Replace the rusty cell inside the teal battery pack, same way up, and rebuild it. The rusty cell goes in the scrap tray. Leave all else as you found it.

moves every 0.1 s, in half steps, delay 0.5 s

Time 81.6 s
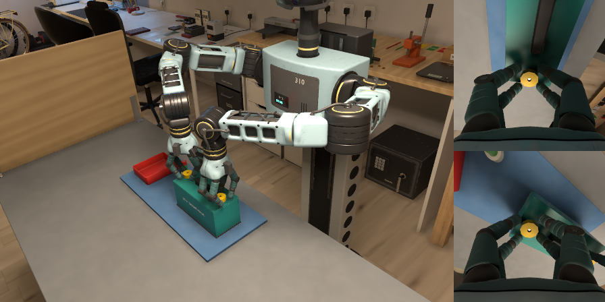C532 R459659472500600500593500462023t518480631i519520631m481520631r481480631e452594549 L484659443500600500572500569023t518520631i519480631m481480631r481520631e557599419

R502498501500642500500e512478493 L502500501500644500500e497506501
R502498501500642500500 L502498501500644500500
R502498501498642499500e512478493 L502498501500642500500
R502498501500642500500 L502498501500642500500
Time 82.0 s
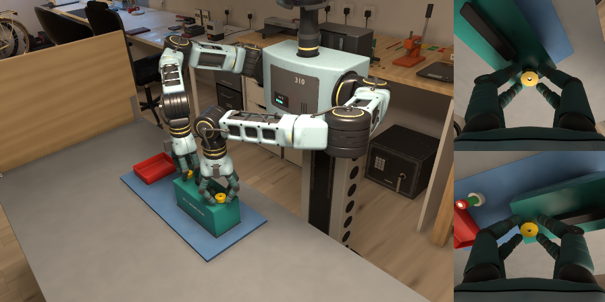C532 R459659472500600500534500406023t518480631i519520631m481520631r481480631e453591548 L484658443500600500600500493023t518520631i519480631m481480631r481520631e557601419

R501500503500642500500e512478493 L502500501500642500500e497508501
R501498503500642500500 L502500501500642500500
R503500502500642500500e514476493 L501500503500642500500
R503500502500642500500 L502498504500642500500
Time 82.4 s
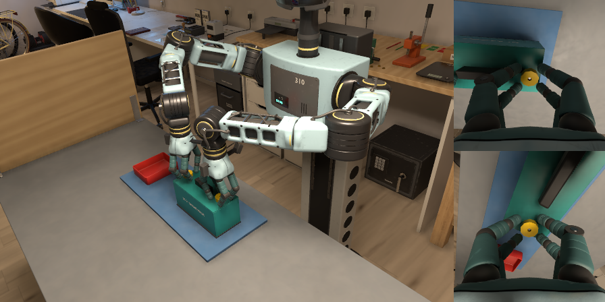C532 R459659472500600500453500412023t518480631i519520631m481520631r481480631e455588548 L484658443500600500561500421023t518520631i519480631m481480631r481520631e557602418

R502500501500642500500e518476491 L503498502500642500500e497504501
R502498501500642500500 L502498501499642502500
R502498501498642499500e521474490 L502500501499642502500
R502498501500636500500 L502500501500636500500
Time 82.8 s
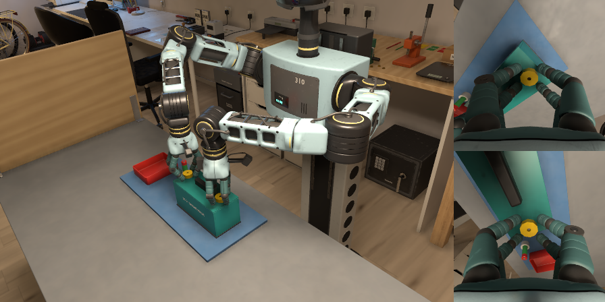C532 R459659473500600500403500476023t518480631i519520631m481520631r481480631e457584547 L484658443500600500482500402023t518520631i519480631m481480631r481520631e557604418

R501498503500596500500 L502498501500596500500
R501498503500552500500 L502498501500552500500
hold
hold
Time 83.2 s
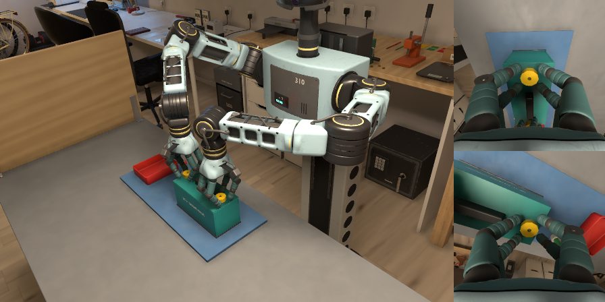C532 R459659472500600500417500556023t518480631i519520631m481520631r481480631e459580546 L484658443500600500415500447023t518520631i519481631m481480631r481520631e556605418

hold
Rt500505500i500495500m500495500r500505500 Lt500495500i500505500m500505500r500495500
hold
Rt500505500i500494500m500495500r500505500 Lt500495500r500495500
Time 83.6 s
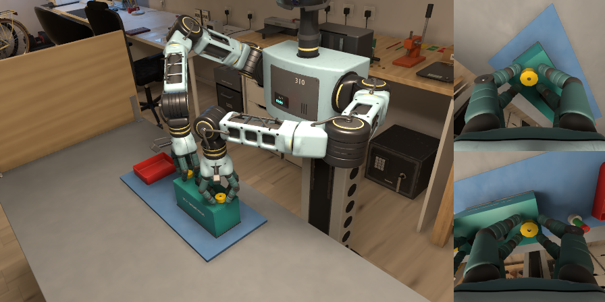C532 R459659473500600500456500590023t518480631i519520631m481520631r481480631e462577545 L484658443500600500400500497023t518520631i519480631m481480631r481520631e556606418

Rt500505500i500494500m500495500r500505500 Lt500495500i500505500m500505500r500495500
Rt500505500i500495500m500495500r500505500 Lt500495500i500505500m500505500r500495500
Rt500501500i500498500m500499500r500501500 Lt500496500i500505500r500495500
Rt500505498i500493497m500493497r500507497 Lt500499500i500501500m500501500r500498500
Rt500509497i500487495m500487495r500513495 Lt500495498i500507497m500507497r500493497
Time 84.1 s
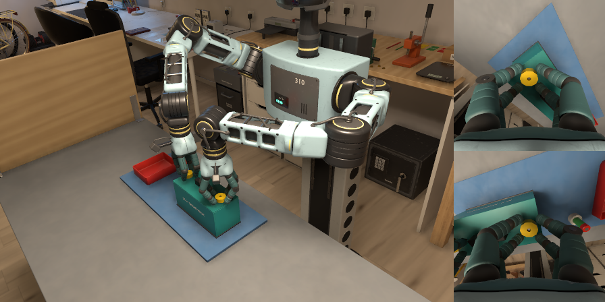C532 R459659473500600500457500590017t518484631i519517631m481517631r481483631e462576545 L484658443500600500400500498017t518516631i519483631m481483631r481517631e556606418

Rt500507497i500491496m500490496r500510496 Lt500492497i500512495m500512495r500488495
Rt500505498i500492497m500491497r500509497 Lt500491496i500514494m500513494r500486494
R502498501500492500500t500506498i500491496m500491496r500510496 L501498503500492500500r500489495
R502498501500454500500t500506498i500490496 L501498503500454500500i500509496m500509496r500491496e499492502
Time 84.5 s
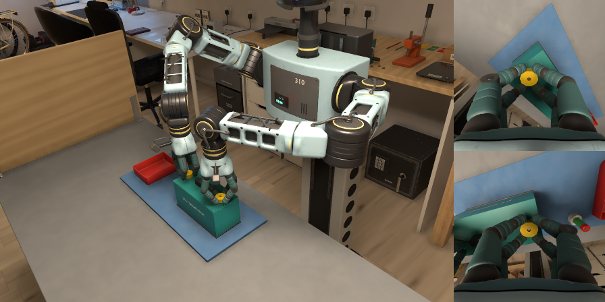C532 R459659473500600500457500590007t518488631i519511631m481512631r481488631e462576545 L484658443500600500400500497006t518511631i519488631m481488631r481512631e556606418

R502500501500408500500m500491496 L501500503500408500500t500495498m500508497r500492497
R502500501499374502500e482524505 L501500503500374500500i500507497m500507497r500493497
R502502501499362502500i500491496m500492497 L503500502500362500500i500508497m500508497
R502502501499358502500r500509496 L502502504500358500500i500509496r500492496e499494502
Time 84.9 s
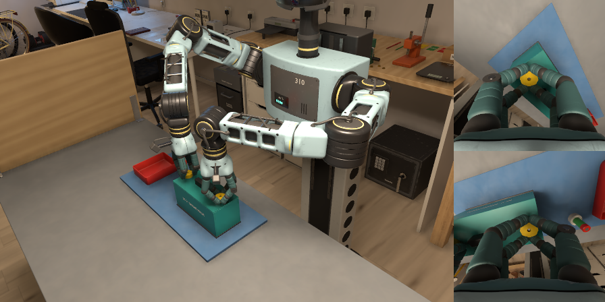C532 R459659473500600500457500590000t519492630i519507630m481507629r481492630e462576545 L484659443500600500400500497000t519507630i519493630m481492629r481507629e556606418

R502502501500358500500t500503499i500492497m500493498r500508497e482528505 L501502503500358500500t500494498m500509496r500491496
R502502501500356500500i500493497m500494498r500506498 L501502503500358500500i500509496
R502502501500358500500t499502499i500494498m500495498r500505498 L501502503500358500500i500508496r500492496
R502502501500358500500i500495498m500496498r500504498e487526505 L501502503500356500500t499495498i500507497m500507497r500493497
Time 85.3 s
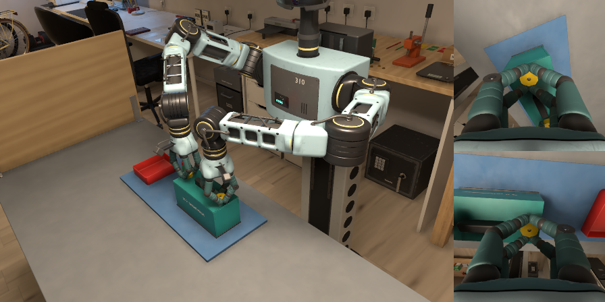C532 R459659472500600500424500565000t519494630i519507630m481507629r481493630e460579546 L484659443500600500410500457000t519507630i519493630m481492629r481506629e556605418

R502502501500358500500t499501500i500497499m500498499r500503499 L501502503501356498500t499496499i500506498m500506498r500494498e499496502
R502502501500356500500t500501500i500498499r500502499 L502502501500356500500t499497499i500505498m500505498r500495498
R501502503500356500500 L502502501500358500500i500504499m500504499
R501502503500356500500m500499500e492524502 L501502503500358500500t500498499i500503499m500503499r500497499e497492501
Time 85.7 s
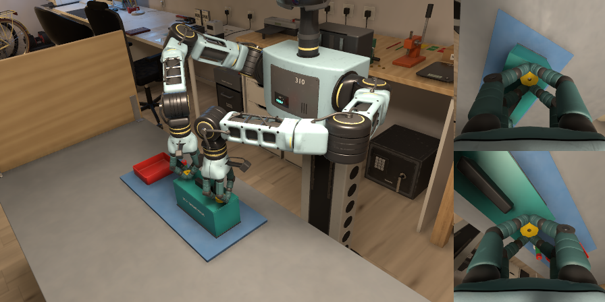C532 R459659472500600500401500488000t519493630i519507630m481507630r481493630e457583547 L484659443500600500470500404000t519507630i519494629m481493629r481506630e557604418

R502502501500358500500t499500500i500498500r500502500 L501502503500358500500t500499499i500502499m500502499r500498499
R502502501500358500500e496516499 L501502503500356500500i500501500m500501500r500499500
R502502501499358502500t500499500i500499500m500500501r500501500 L501502503500356500500t499500500r500499500e498490503
R501502503499356502500 L502502501502356501500t500497499i500503499m500504499r500496499
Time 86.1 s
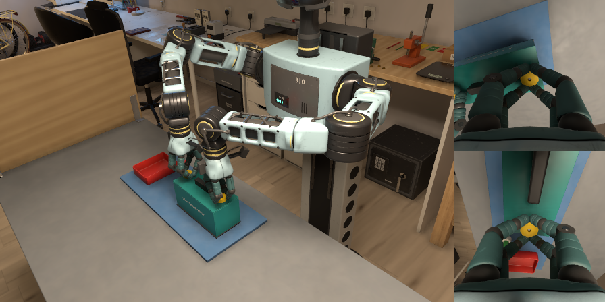C532 R459659472500600500443500418000t519493630i519507630m481507630r481492630e455587548 L484659443500600500552500414000t519507630i519494630m481493629r481507630e557603418

R501504503501356503500 L502502501502358501500t500496499i500505498m500506498r500494498
R501504503502356501500m500501500e495520497 L501502503500358500500m500505498r500495498e499492502
R501504503502358501500r500501500 L501502503501358498500t500498499i500504498m500504498r500496498
R501502503500358500500 L501502503500358500500i500502499m500503499r500498499
